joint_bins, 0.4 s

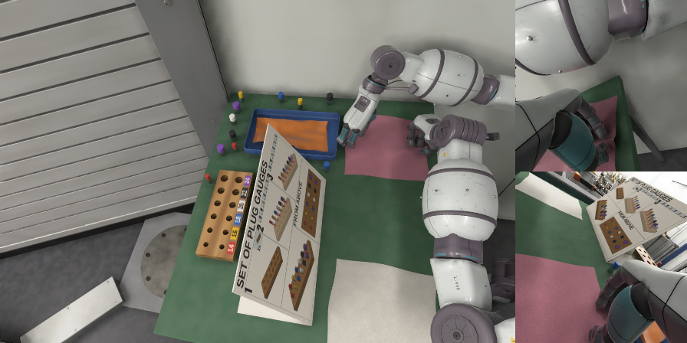R joints 23 28 -3 96 58 -83 -54, 624 -300 21, 5 -2 -100, 47 88 1, 34, tips 21 29 154, 30 82 155, 6 83 155. L joints 51 8 -80 103 25 -66 23, 428 -306 19, 5 0 -100, -44 90 -2, 11, tips 23 -47 149, 29 -76 152, 6 -80 153. Torso joints 554. Base. Camera 596 404 945, 27 -47 -84, -94 -30 -14

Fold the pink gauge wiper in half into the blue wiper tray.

128 128 128 128 128 128 128 3 130 145 124 128 117 126 128 122 126 128 128 128 128 128 128 128 2 128 126 128 128 130 129 128 131 128 128 128 128 128
